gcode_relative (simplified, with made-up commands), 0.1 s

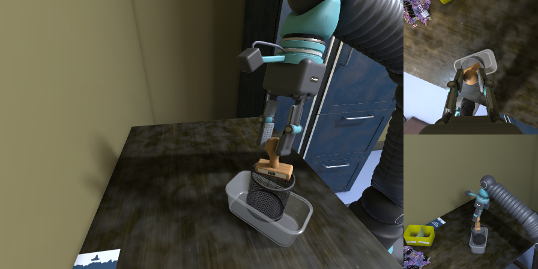R 564 91 209, 20 22 -95, 39 -91 -13, 30. Camera 715 346 394, -9 -85 -52, -99 12 -3

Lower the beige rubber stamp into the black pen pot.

G91 G1 X1.0 Y-0.5 Z-4.4 A0.0 B0.0 C0.0 S28.9
